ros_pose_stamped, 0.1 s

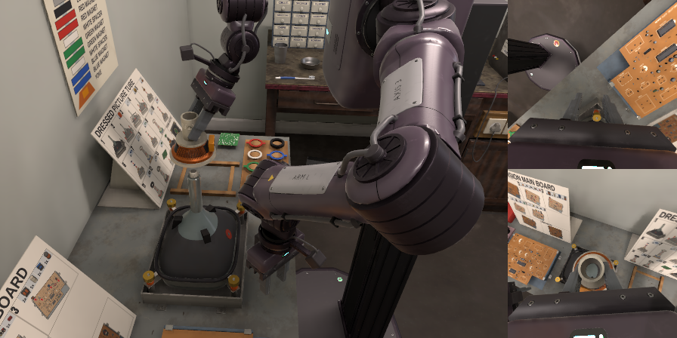R 428 50 377, 50 21 -84, 39 -92 0, 37. L 255 283 159, 0 -1 -100, 76 66 -1, 38. Base. Camera 322 775 834, -3 -79 -61, -100 3 2
right_pose: {position: {x: 0.4281, y: 0.0501, z: 0.3773}, orientation: {x: -0.940, y: -0.189, z: -0.278, w: 0.053}}
right_gripper: {position: 0.0367}
left_pose: {position: {x: 0.2545, y: 0.2834, z: 0.1594}, orientation: {x: 0.415, y: 0.910, z: -0.003, w: 0.000}}
left_gripper: {position: 0.0378}
base: {forward: 0.0000, left: 0.0000, turn_left: 0.000}

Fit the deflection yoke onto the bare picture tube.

right_pose: {position: {x: 0.4254, y: 0.0845, z: 0.3751}, orientation: {x: -0.945, y: -0.162, z: -0.280, w: 0.046}}
right_gripper: {position: 0.0236}
left_pose: {position: {x: 0.2537, y: 0.2837, z: 0.1593}, orientation: {x: 0.415, y: 0.910, z: -0.003, w: 0.000}}
base: {forward: -0.0001, left: 0.0001, turn_left: 0.000}
